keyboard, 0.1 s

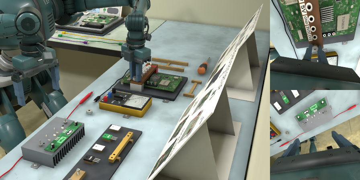R -270 453 868, 0 100 0, -61 0 -80, 110. L 3 548 1178, 0 100 1, 70 1 -71, 19. Base. Camera 1413, 0 46 89, 100 0 0

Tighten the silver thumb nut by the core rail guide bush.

L> a1 e13 x19
